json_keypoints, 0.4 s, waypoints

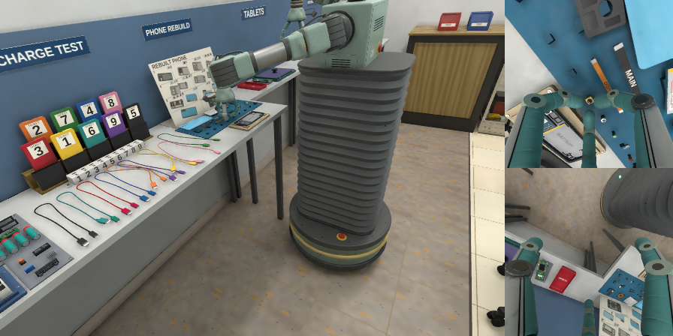R 380 -246 1081, 0 0 -100, 0 100 0, 142, tips 0 -82 147, 71 41 147, -71 41 147. L 492 266 820, 0 0 -100, 100 0 0, 17, tips 0 17 132, 15 -8 132, -14 -8 133. Base. Camera -298 1200 1310, 49 -68 -54, -84 -54 -8
{"right": {"points": [379.9, -246.4, 1201.5, 379.7, -327.4, 1081.4, 379.7, -165.3, 1081.5], "thumb": [0.0, -81.8, 146.7], "index": [70.7, 40.8, 146.7], "middle": [-70.7, 40.8, 146.7]}, "left": {"points": [491.9, 265.8, 940.0, 510.3, 265.9, 820.0, 473.0, 265.9, 820.1], "thumb": [0.0, 16.5, 132.3], "index": [14.7, -8.5, 132.4], "middle": [-14.5, -7.7, 132.6]}, "base": [0.0, 0.0, 0.000]}

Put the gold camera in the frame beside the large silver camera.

{"right": {"points": [380.0, -246.1, 1201.5, 379.8, -327.2, 1081.5, 379.8, -165.1, 1081.5]}, "left": {"points": [492.3, 265.8, 932.9, 511.0, 266.0, 812.9, 473.5, 266.0, 812.9], "index": [14.1, -8.1, 132.4], "middle": [-14.8, -7.4, 132.6]}, "base": [0.0, -0.1, 0.000]}
